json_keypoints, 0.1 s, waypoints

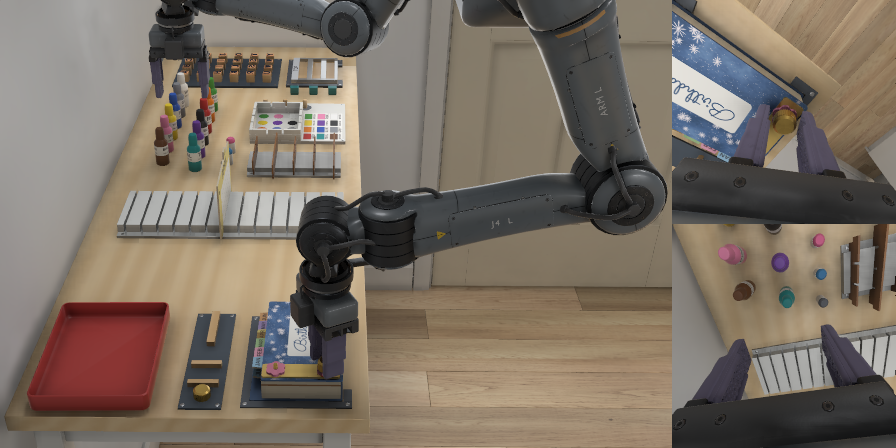R 541 -374 182, 0 0 -100, -100 0 0, 75. L 255 259 65, 0 0 -100, -44 90 1, 31. Base. Camera 240 1186 872, 0 -84 -54, -100 -1 1
{"right": {"points": [541.0, -373.9, 302.0, 588.3, -374.2, 181.9, 492.9, -374.0, 182.2]}, "left": {"points": [255.1, 258.0, 184.9, 243.5, 281.6, 65.0, 265.8, 235.5, 64.7]}, "base": [0.0, 0.0, 0.000]}

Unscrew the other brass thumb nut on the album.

{"right": {"points": [541.1, -373.9, 302.1, 588.4, -374.2, 182.0, 493.0, -373.9, 182.3]}, "left": {"points": [254.9, 258.6, 185.3, 261.9, 283.2, 65.3, 247.6, 234.0, 65.3]}, "base": [0.1, -0.4, 0.000]}
